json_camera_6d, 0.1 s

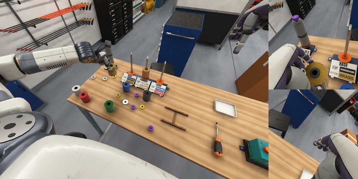R 361 -170 383, 0 63 78, 43 -70 57, 96, tips 15 -12 123, 21 106 124, 4 106 125, -13 107 122, -28 104 102. L -147 -146 674, 39 50 77, 24 75 -61, 33, tips 15 -13 124, 15 -78 125, 6 -44 63, -10 -41 57, -22 -41 52. Base. Head 25 51. Camera 645, 0 -63 -78
{"right": {"position": [0.361, -0.170, 0.383], "rotation": [-0.904, -0.331, 0.270, 0.428, -0.702, 0.570], "gripper": 0.096, "thumb": [0.015, -0.012, 0.123], "index": [0.021, 0.106, 0.124], "middle": [0.004, 0.106, 0.125], "ring": [-0.013, 0.107, 0.122], "little": [-0.028, 0.104, 0.102]}, "left": {"position": [-0.147, -0.146, 0.674], "rotation": [0.888, -0.425, -0.175, 0.240, 0.753, -0.613], "gripper": 0.033, "thumb": [0.015, -0.013, 0.124], "index": [0.015, -0.078, 0.125], "middle": [0.006, -0.044, 0.063], "ring": [-0.010, -0.041, 0.057], "little": [-0.022, -0.041, 0.052]}, "base": [0.000, 0.000, 0.000], "head": [0.441, 0.888]}

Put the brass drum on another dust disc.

{"right": {"position": [0.361, -0.170, 0.383], "rotation": [-0.904, -0.332, 0.270, 0.428, -0.701, 0.570], "gripper": 0.096, "thumb": [0.015, -0.012, 0.123], "index": [0.021, 0.106, 0.124], "middle": [0.004, 0.106, 0.125], "ring": [-0.013, 0.107, 0.122], "little": [-0.028, 0.104, 0.102]}, "left": {"position": [-0.121, -0.198, 0.670], "rotation": [0.892, -0.412, -0.189, 0.223, 0.761, -0.609], "gripper": 0.018, "thumb": [0.017, -0.033, 0.121], "index": [0.017, -0.058, 0.122], "middle": [0.006, -0.045, 0.062], "ring": [-0.011, -0.042, 0.057], "little": [-0.022, -0.042, 0.051]}, "base": [0.000, 0.000, 0.000], "head": [0.441, 0.888]}
